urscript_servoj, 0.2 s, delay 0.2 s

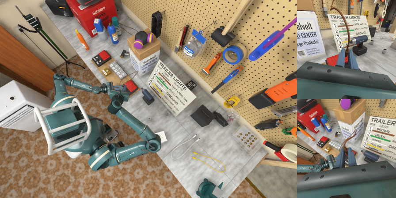R joints 104 27 -67 122 -111 77 60, 418 39 390, 63 54 -55, 64 -77 -2, 10. L joints 19 69 -54 132 -47 -26 -91, 443 156 140, 83 -55 -7, -55 -80 -24, 11. Torso joints 506. Base. Camera 280 -355 1274, 22 24 -95, 74 -67 0
servoj([1.8217, 0.4787, -1.1746, 2.1226, -1.9340, 1.3404, 1.0550]) # right
rq_move(231) # right
servoj([0.3339, 1.2044, -0.9450, 2.3067, -0.8273, -0.4467, -1.5880]) # left
rq_move(230) # left
set_torso([0.506])
set_base([0.000, 0.000, 0.0000])

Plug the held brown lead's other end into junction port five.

servoj([1.8197, 0.4326, -1.2161, 2.1059, -1.9778, 1.3137, 1.0826]) # right
rq_move(255) # right
servoj([0.4893, 1.1171, -0.9934, 2.3509, -0.3363, -0.9548, -1.8305]) # left
rq_move(254) # left
set_torso([0.504])
